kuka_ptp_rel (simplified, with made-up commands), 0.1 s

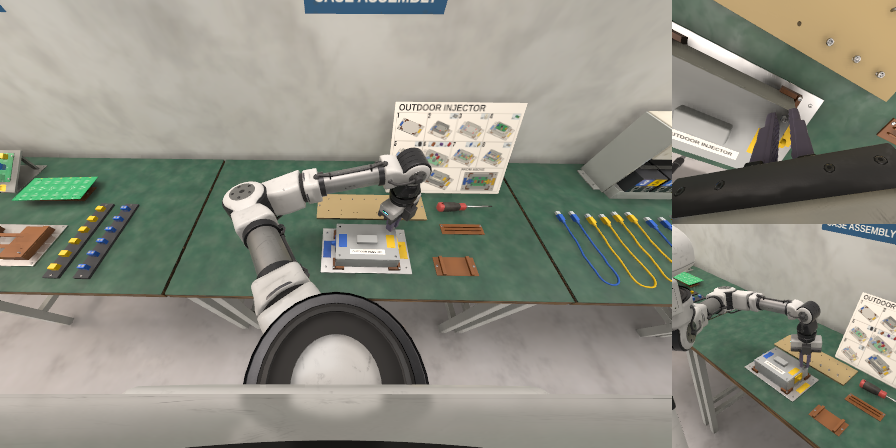R joints -36 78 88 119 -81 -97 -122, 628 -170 72, 0 -1 -100, 64 -77 0, 14. Torso joints 648. Base. Head 0 55. Camera 242 0 629, 57 0 -82, 0 -100 0

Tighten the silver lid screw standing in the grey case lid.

PTP_REL {A1 0.03, A2 -0.21, A3 -0.12, A4 0.12, A5 0.23, A6 -0.16, A7 -4.08}
GRIP(7.8)
